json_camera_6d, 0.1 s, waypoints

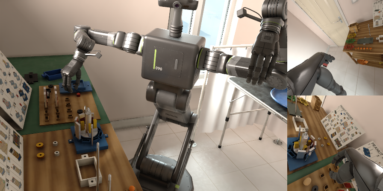R -340 -35 1342, -8 89 45, -55 34 -76, 22, tips 15 28 124, 23 65 125, 7 66 125, -10 40 62, -22 40 56. L 358 -72 916, -8 88 47, 40 -40 82, 96, tips 15 12 123, 21 -106 124, 4 -106 125, -13 -107 122, -28 -104 102. Base. Camera 816, 8 -88 -47
{"right": {"position": [-0.340, -0.035, 1.342], "rotation": [0.829, 0.312, -0.465, -0.554, 0.340, -0.760], "gripper": 0.022, "thumb": [0.015, 0.028, 0.124], "index": [0.023, 0.065, 0.125], "middle": [0.007, 0.066, 0.125], "ring": [-0.010, 0.040, 0.062], "little": [-0.022, 0.040, 0.056]}, "left": {"position": [0.358, -0.072, 0.916], "rotation": [-0.912, -0.259, 0.320, 0.402, -0.403, 0.822], "gripper": 0.096, "thumb": [0.015, 0.012, 0.123], "index": [0.021, -0.106, 0.124], "middle": [0.004, -0.106, 0.125], "ring": [-0.013, -0.107, 0.122], "little": [-0.028, -0.104, 0.102]}, "base": [0.000, 0.000, 0.000]}

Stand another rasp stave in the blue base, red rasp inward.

{"right": {"position": [-0.431, -0.062, 1.418], "rotation": [0.473, 0.446, -0.760, -0.877, 0.154, -0.456], "gripper": 0.022, "thumb": [0.015, 0.029, 0.125], "index": [0.023, 0.065, 0.125], "middle": [0.007, 0.066, 0.126], "ring": [-0.010, 0.040, 0.064], "little": [-0.022, 0.040, 0.057]}, "left": {"position": [0.359, -0.073, 0.915], "rotation": [-0.911, -0.261, 0.318, 0.403, -0.403, 0.822], "gripper": 0.096, "thumb": [0.015, 0.012, 0.123], "index": [0.021, -0.106, 0.124], "middle": [0.004, -0.106, 0.125], "ring": [-0.013, -0.107, 0.122], "little": [-0.028, -0.104, 0.102]}, "base": [0.000, 0.000, 0.000]}
